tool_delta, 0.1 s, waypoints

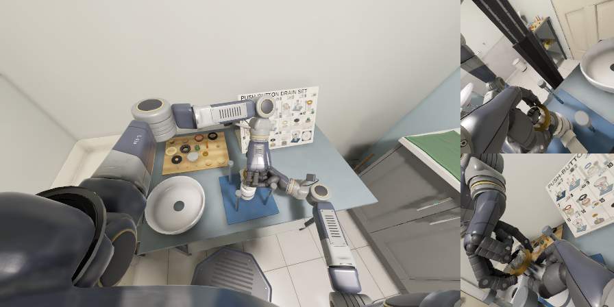R 81 526 288, -97 14 -20, -20 0 98, 14, tips 15 26 124, 16 65 125, 7 45 62, -10 43 56, -22 42 51. L 74 484 286, 1 100 0, 6 0 100, 51, tips 17 -14 124, 24 -79 125, 6 -81 125, -10 -43 56, -22 -42 51. Base. Head 13 52. Camera 664, 0 79 62, 100 0 0

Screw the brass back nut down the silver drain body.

R500500500501500500487t503536485i505468486m500500500r500500500l501499501 L499500500500501491504t499503500i500497500m500497500r500500500l501501501 B500500500 E500498
